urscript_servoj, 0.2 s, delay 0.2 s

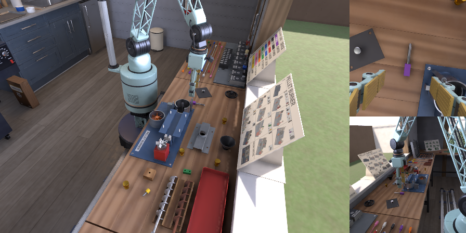R joints 120 19 122 -1 40 -30, -268 -506 118, -1 1 -100, -100 -1 1, 97. Torso joints 22. Base. Camera -1313 -692 823, 72 21 -66, 30 -95 3
servoj([2.0979, 0.3305, 2.1215, -0.0164, 0.6914, -0.5211])
rq_move(115)
set_torso([0.022])
set_base([0.000, 0.000, 0.0000])

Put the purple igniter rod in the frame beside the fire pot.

servoj([2.1053, 0.3552, 2.1410, 0.0106, 0.6453, -0.5499])
